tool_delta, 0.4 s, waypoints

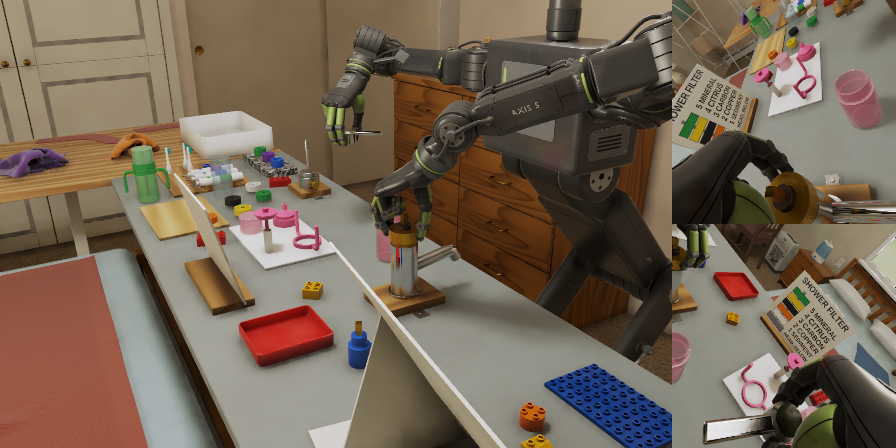R 13 324 1318, -1 100 0, -66 -1 -75, 30, tips 16 23 124, 24 68 125, 7 68 125, -10 43 56, -22 42 50. L 102 405 972, 1 100 1, 81 0 -59, 45, tips 14 -16 124, 24 -77 125, 6 -76 126, -10 -42 56, -22 -41 51. Base. Camera 546, -1 37 93, 100 4 0

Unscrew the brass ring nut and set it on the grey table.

R500500500500500500485t503527492i497486495m499487496r500500500l501499501 L501501499499499456485t506465490i498518496m500518494r500500500l500500500
